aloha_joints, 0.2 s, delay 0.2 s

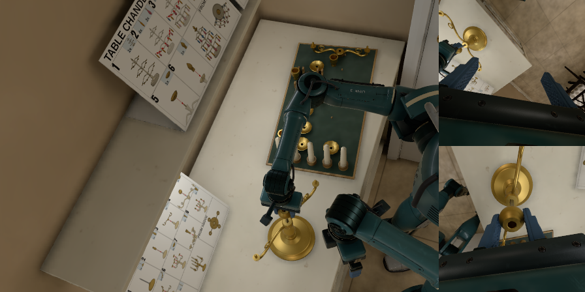R joints 103 29 -97 89 -79 89 0, 496 -112 240, 0 0 -100, 86 -51 0, 39. L joints 153 21 -121 79 -35 102 -133, 398 122 520, 0 0 -100, 0 100 0, 110. Torso joints 436. Base. Camera 525 443 1626, 7 -52 -85, -95 22 -21
[2.673, 0.375, -2.107, 1.379, -0.603, 1.779, -2.320, 1.00, 1.791, 0.499, -1.701, 1.548, -1.378, 1.552, -0.006, 0.35, 0.436, 0.000, 0.000, 0.000]

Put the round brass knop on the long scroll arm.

[2.674, 0.375, -2.107, 1.381, -0.603, 1.778, -2.320, 1.00, 1.777, 0.503, -1.707, 1.558, -1.390, 1.537, 0.000, 0.00, 0.436, 0.000, 0.000, 0.000]
